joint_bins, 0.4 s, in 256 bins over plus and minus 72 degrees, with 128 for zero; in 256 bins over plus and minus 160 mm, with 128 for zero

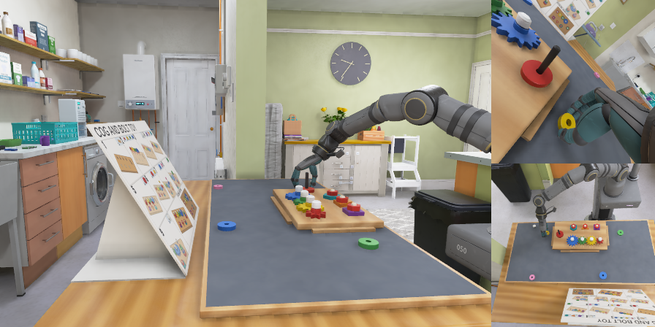R joints 54 55 -17 58 55 57 -82, 413 -471 25, 0 0 -100, 100 -10 0, 26, tips 13 18 104, 18 57 105, 4 57 105. Torso joints 532. Base. Camera 727 595 265, -10 -98 -14, -99 10 1

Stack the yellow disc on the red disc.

126 121 126 128 125 134 134 31 129 133 127 128 125 127 128 127 128 128 128 128 128
